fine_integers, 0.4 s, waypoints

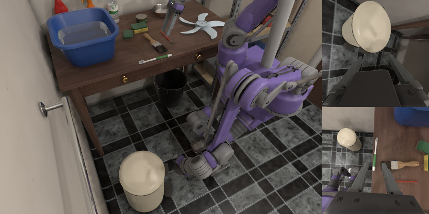R 228 -327 911, 38 -2 -93, -4 -100 0, 39. L 424 125 491, 22 -58 -79, 29 -73 62, 80. Camera 660 505 1430, -29 -59 -76, -90 44 0
22781,-32734,91112,30735,-681,6028,3900,42412,12541,49114,24387,4627,1551,8000

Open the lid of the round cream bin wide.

22806,-32737,81913,30709,-669,5997,3900,42378,12579,39919,24388,4639,1541,8000
